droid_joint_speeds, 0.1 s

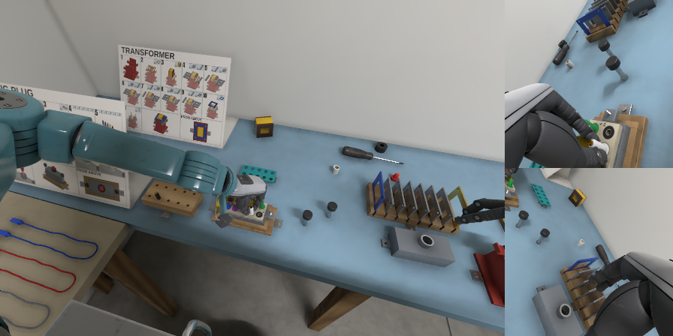R joints 60 93 -64 129 79 -46 10, 384 -335 194, 0 -1 -100, 87 50 0, 96, tips 15 -12 123, 21 106 124, 4 106 125. L joints 85 44 -112 116 37 -42 57, 429 107 66, 0 0 -100, -77 64 0, 0, tips 15 -36 125, 16 -58 126, 6 -44 67. Torso joints 383. Base. Head 15 48. Camera 120 20 578, 65 17 -74, 26 -97 0

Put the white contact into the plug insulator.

[0.00, 0.00, 0.00, 0.00, 0.00, 0.00, 0.00, 0.00, 0.000, 0.000, 0.000, 0.000, 0.000, 0.000, 0.000, 0.000, 0.000, 0.00, 0.00, 0.00, 0.00, 0.00, 0.00, 0.00, 0.97, 0.000, 0.000, 0.000, -0.001, -0.009, 0.002, 0.000, 0.000, 0.000, 0.000, 0.000, 0.000, 0.00, 0.00, 0.00]
